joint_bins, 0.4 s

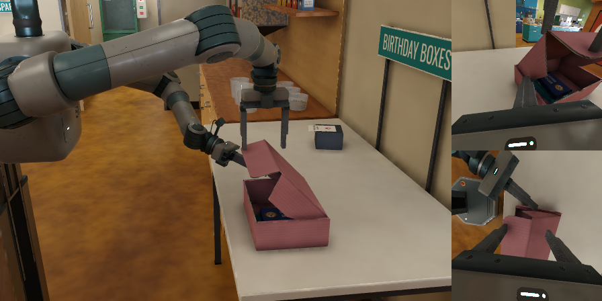R joints 107 3 -115 76 114 -72 -25, 652 53 1020, 0 0 -100, 100 1 0, 104. L joints 63 48 -100 117 -21 -44 109, 667 117 906, 82 -46 -34, -40 -89 23, 0. Torso joints 744. Base. Camera 431 -1154 1474, 8 93 -36, 100 -9 -1

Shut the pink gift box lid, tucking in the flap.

128 128 128 127 128 128 127 207 124 127 130 125 125 130 129 0 128 128 128 128
